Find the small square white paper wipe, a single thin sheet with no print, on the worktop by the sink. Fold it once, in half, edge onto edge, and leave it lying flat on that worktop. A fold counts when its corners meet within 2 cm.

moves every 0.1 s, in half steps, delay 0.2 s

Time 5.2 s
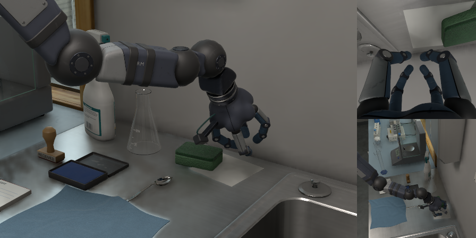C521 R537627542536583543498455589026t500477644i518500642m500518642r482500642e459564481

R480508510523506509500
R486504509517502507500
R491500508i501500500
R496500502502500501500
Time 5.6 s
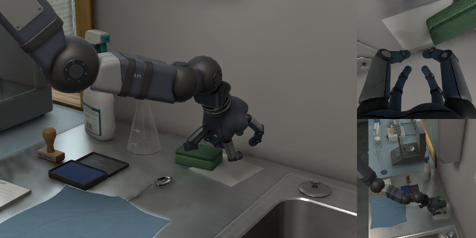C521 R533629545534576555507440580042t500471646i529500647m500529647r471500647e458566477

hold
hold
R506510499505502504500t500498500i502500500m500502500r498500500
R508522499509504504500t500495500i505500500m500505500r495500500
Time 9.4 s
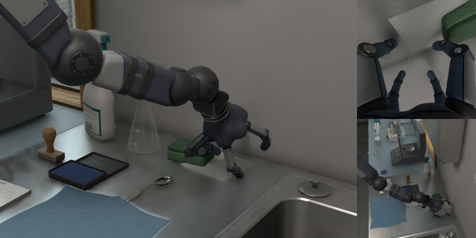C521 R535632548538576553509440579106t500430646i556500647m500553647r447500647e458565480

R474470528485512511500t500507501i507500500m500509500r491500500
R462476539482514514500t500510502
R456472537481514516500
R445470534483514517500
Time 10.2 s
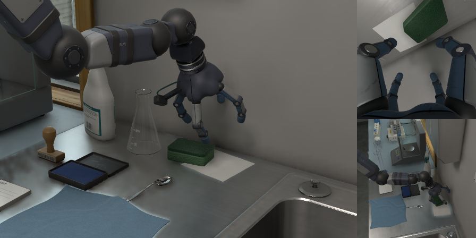C521 R516618559529591531533460586110t500437647i563500647m500563647r437500647e451564493

R459486515496506509500
R480492507498504506500
R493498502
hold
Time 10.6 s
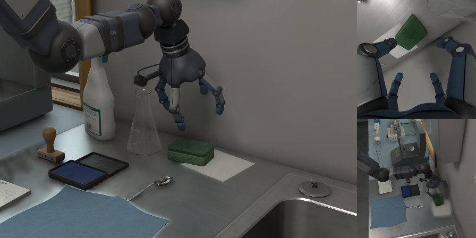C521 R508615562524593527540465585110t500437647i563500647m500563647r437500647e448564496

hold
R500502500
R500512500e499510502
R500528500e499528502
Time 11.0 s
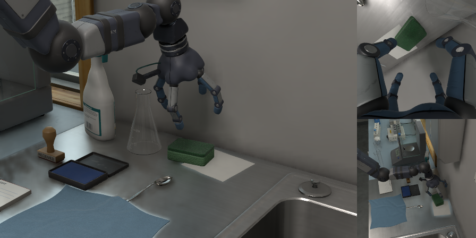C521 R508614563524593526541466585110t500437647i563500647m500563647r437500647e449564497

R500540500e500540500
R500546500e500542500
R500542500e500540500
R500532500e499538502
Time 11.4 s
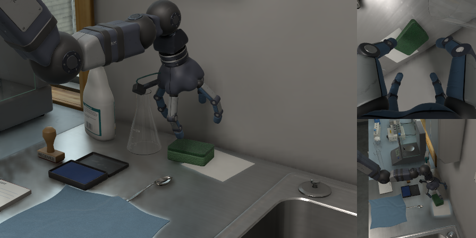C521 R508621563524594526541466585110t500437647i563500647m500563647r437500647e448569497

hold
hold
hold
hold
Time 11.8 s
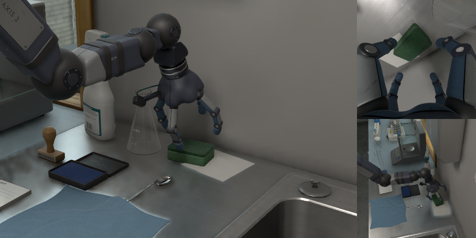C521 R508626563524593526541466585110t500437647i563500647m500563647r437500647e448576497

hold
R503510500494500505500
R504522498487500511500
R507530500484500515500
R504540501481500516500
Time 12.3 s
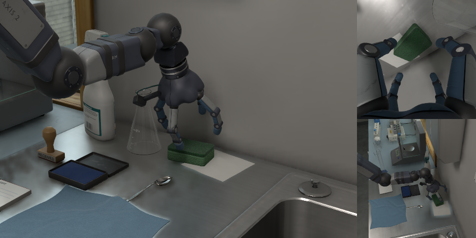C521 R508627562522594525541468585110t500437647i563500647m500563647r437500647e449575498

R503540502486500512500
R499538502491498508500
R500532497494500505500
R500522500
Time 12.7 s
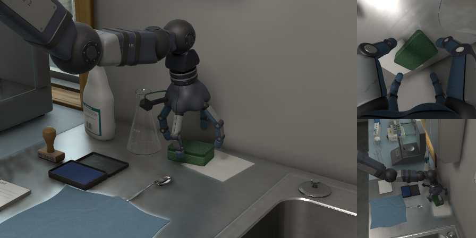C521 R509636562511599513544484588110t500437647i563500647m500563647r437500647e457564506

R500512500
R500504500
hold
Rt500502500i499500500m500499500r501500500
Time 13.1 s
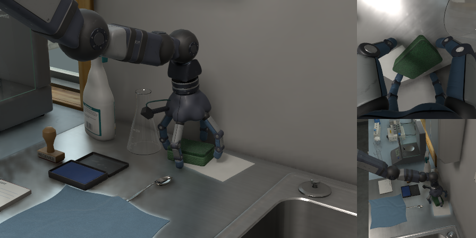C521 R509640562510599511544486589110t500437647i563500647m500563647r437500647e459561508

Rt500505500i495500500m500495500r505500500
Rt500509500i492500500m500492500r508500500
Rt500510500i490500500m500490500r510500500
Rt500508500i489500500m500489500r511500500
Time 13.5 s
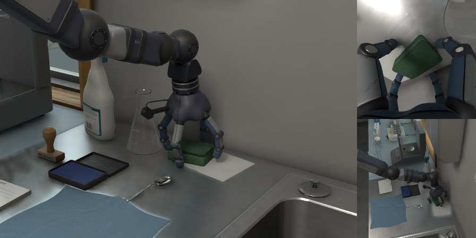C521 R508640562510599511544486589101t500442647i559500647m500559647r441500647e459561508

Rt500505500i488500500m500488500r512500500
Rt500505500i488500500m500488500r512500500
Rt500508500i488500500m500488500r512500500
Rt500510500i488500500m500495500r512500500
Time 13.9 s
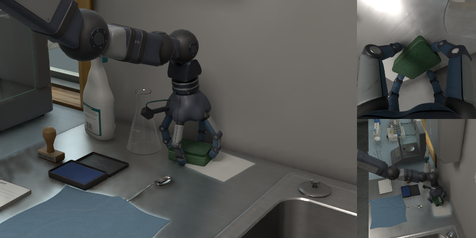C521 R509640562510599511544486589081t500450647i550500647m500547647r450500647e459561508

Rt500507500i500500499m500495500r499500499
Rt500504499i492500498m500493499r508500498
Rt500507498i486500497m500487497r515500497
Rt500509498i480500496m500486496r520500496
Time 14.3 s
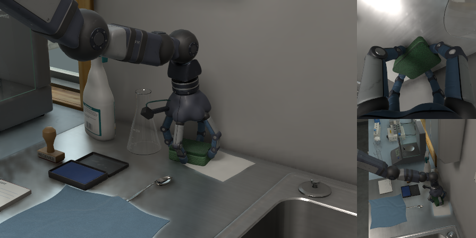C521 R509640562510599511544486589064t500459647i547500648m500539647r452500647e459561508

Rt500508498m500488496
Rt500508498i484500496m500489497r516500496
Rt500508498i485500496r515499496
Rm500491498
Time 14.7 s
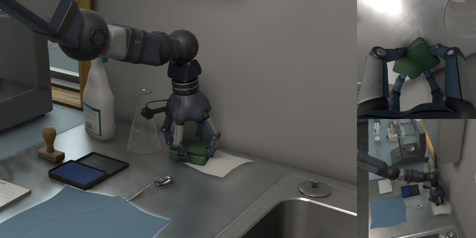C521 R508641562510599511544486589051t500463646i539500646m500530645r460501646e459561508

Ri487500497r514500497
Rt500505499i489500498m500494499r511500498
Rt500503500i492500499m500497500r509500499
Rt500502500i494500499m500499500r507499499
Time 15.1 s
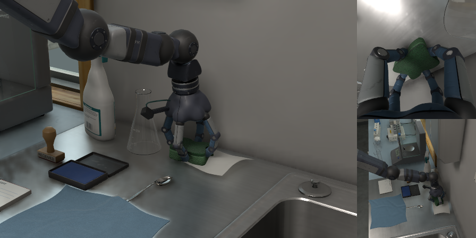C521 R508640562510599511544486589046t500465646i537500646m500527645r462500646e459561508

Rt500502500i494500499m500499500r506499499
Rt500502500i495500499m500499500r506500499
Rt500501500m500499500r506500499
Ri495500499r506500499
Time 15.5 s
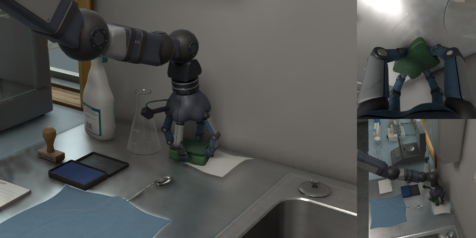C521 R509640562510599511544486589051t500463647i540500647m500530647r460500647e459561508

Rm500499499r506500499
Rt500502499
Ri494500499r506499499
hold
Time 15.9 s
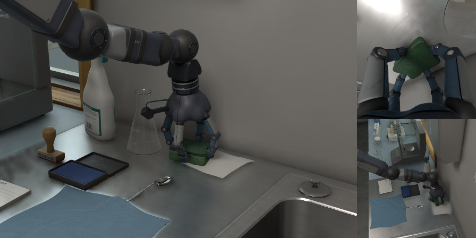C521 R508640562510599511544486589054t500462647i542500647m500532647r458501648e459561508

Rt500503499i492500498m500496499r508499498
Rt500505499i488500498m500493499r512500498
Rt500506499i487500497m500492498r513500497
R506500492t500505499i489500498m500495498r511500498
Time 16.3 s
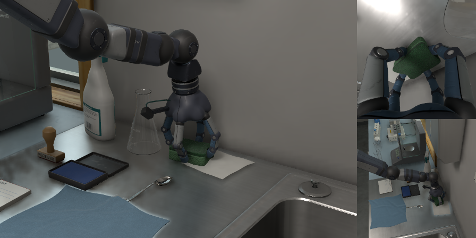C521 R508640562510599511544486589055t500462647i542500647m500533647r458500648e459561508

R513500479t500500499i495500498m500502499r505500498
R520502465t500496500i500500499m500509500r501500499
R528500456498500499500t500496500i500500499m500509500r500499499
R531500451m500508500
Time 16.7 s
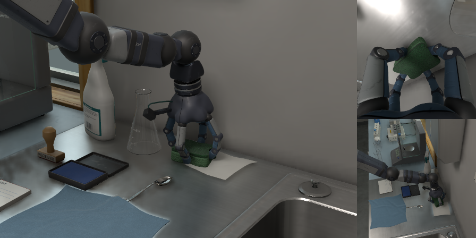C521 R511641558510599511544486589058t500461646i543500647m500535646r457501647e459563505

R530500452498500499500t500499500i496499499m500504500r504499499
R526502457i498499499m500501500r502499499
R521500468498500499500t500504499i493499498m500494499r507500498
R513494479t500508499i488500498m500489498r512500498
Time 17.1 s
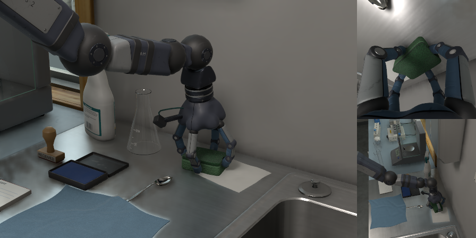C521 R517641549511599510544486589067t500458647i546500647m500542646r454500647e460566500

R503488492t500510498i484500497m500486497r516500497
R500480497501500498500
R500470500502500497500i489500498m500494499r512499498
R500470500504500495500t500503500i492500499m500497500r508499499
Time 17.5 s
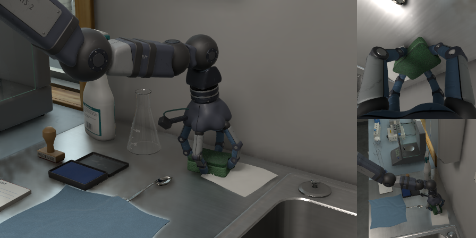C521 R519639545511599509544487589054t500463646i542500646m500534645r458501646e461567497

R499474502504500495500t500502500i495500499m500499500r506499499
R498484499t500501500m500500501r505500499
R500494500i496500499r505500499
Rt500501500m500501500r504500500
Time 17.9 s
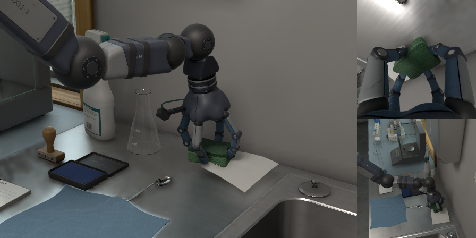C521 R519633545514598512543483589054t500463646i542500647m500534646r458500647e458570495

Ri496500500
Rt500501500
Rr505499499
Ri495499499m500499500
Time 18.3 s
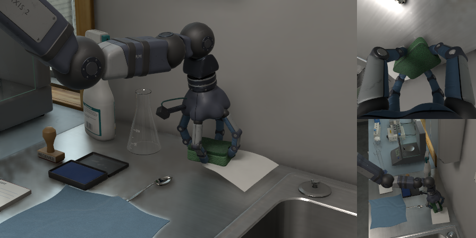C521 R519632545514598512543483589058t500462647i544501647m500536646r455501647e458571495

Rt500501500
R500494500e501496496
R500478500m500499500e501480496
R500462500e501464498
R500454500e501458498
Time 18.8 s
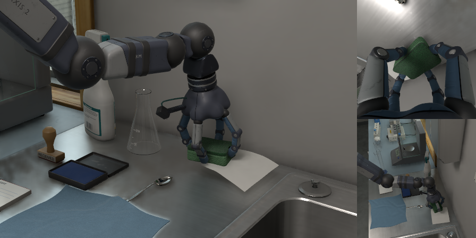C521 R519632545514598512543483589059t500462647i545500647m500537647r455501647e458570495

R500456500500500500500e500460500
R500464500e500462500
R499478502e500468500
hold
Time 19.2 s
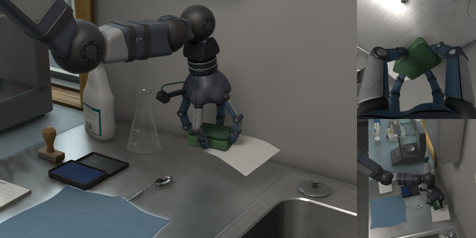C521 R519622545515598512543483589059t500461647i545500647m500537647r455501647e458560495

hold
hold
hold
hold
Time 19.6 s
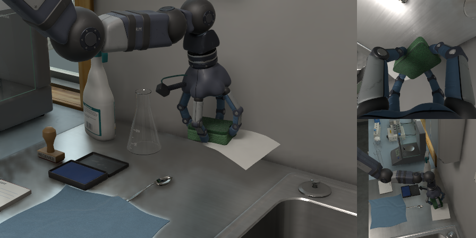C521 R519620545514598512543483589059t500461647i545500647m500537647r455501647e458558495

R506494502508510496500t500501499i495500499m500499500r505499499
R512490501515520489500t500498499i497500499m500503500r503499499
R511490498525530486500t500496499i498500499m500506500r502499499
R510490500533536482500t500496500i498500499m500507500r502500499
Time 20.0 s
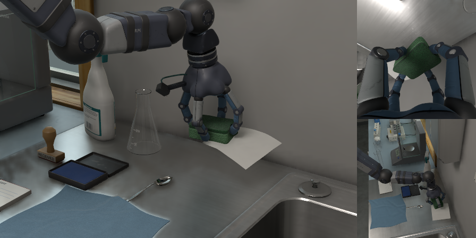C521 R520619546518597515547478585060t500461647i545500647m500537647r454500647e458559494

R510488497536538482500t500497500i497499500
R506488499537538483500m500502500r505500499
R506486495542536484500i495499500
R502488491545534486500i494500499r506499499
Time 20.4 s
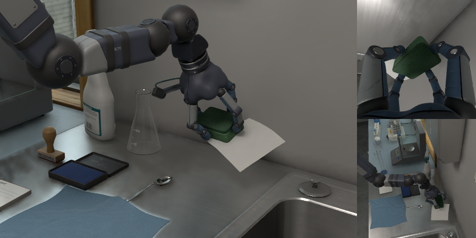C521 R523616546536589530563454562071t500456647i548500647m500544647r452500647e450567486

R501488488548530488500t500503500m500496499
R499486487553528489500t500507499i490500498m500490498r510500498
R497488483553528492500t500508499i488500498m500488498r512500498
R496490482555526493500i489500498m500492498r511500498
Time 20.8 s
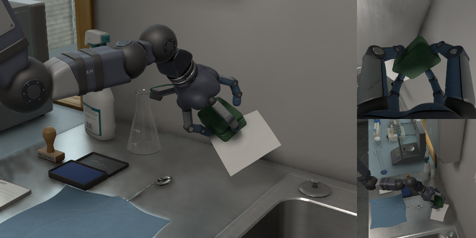C521 R524612544555568549568430520066t500458646i546500647m500540646r453500646e436576474

R494490481556522494500i492500499m500497500r508500499
R491494478557520497500i494500499m500499500r506500499
R488498476558520498500t500501500i495500500m500501501r505500500
R486502475558518498500i496500500r504499500
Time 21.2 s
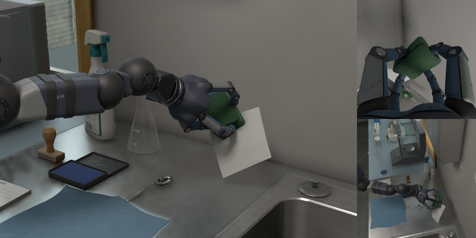C521 R523610541566546560566427483058t500461646i544500646m500535645r456501646e428578467

R486506472557514500500m500501501r504499500
R485508469559512501500i496500499m500501500
R481510469560510499500t500501500r504499499
R479510467557510500500
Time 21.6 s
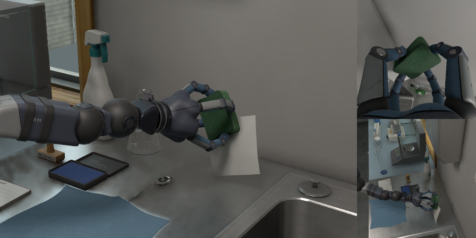C521 R520610535574519565562443446060t500461646i545501647m500537646r454500647e420580462

R482510467548508498500t500501500i496499499
R481510469536504499500t500501500
R488506479520502500500r504500500
hold
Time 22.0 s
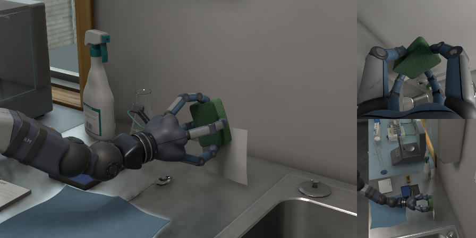C521 R516612528578494562558469425062t500460647i546501647m500538646r454500647e418580461

R502498501501500498500t500501500m500501500
hold
hold
R498508499
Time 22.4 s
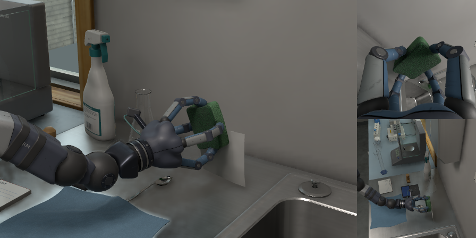C521 R515612526578490562557473423063t500460647i546500647m500539646r453501647e419580461

R497518498
R495520494499500502500
R492518491496500505500
R490514493490500510500
